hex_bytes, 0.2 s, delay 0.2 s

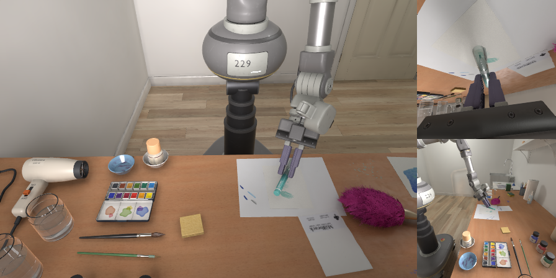R 176 483 460, -31 76 -57, 88 0 -48, 14. Camera 543, -2 63 78, 100 4 0

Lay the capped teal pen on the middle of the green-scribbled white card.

84C8078587FF8007FFE63
